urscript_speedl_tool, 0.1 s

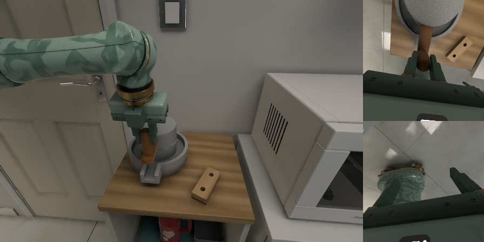R 393 625 -9, -12 97 -19, 85 0 -53, 110. L -85 254 346, 1 98 18, 100 0 -10, 25. Base. Head 32 30. Camera 1231, 0 51 86, 100 0 0

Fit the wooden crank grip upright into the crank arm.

speedl(in_tool([0.000, 0.000, 0.000, 0.00, 0.00, 0.00]), a=5) # right
rq_move(0) # right
speedl(in_tool([0.033, 0.117, 0.006, 0.00, 0.00, 0.00]), a=5) # left
rq_move(255) # left
set_base([0.000, 0.000, 0.00])
set_head([0.00, 0.00])
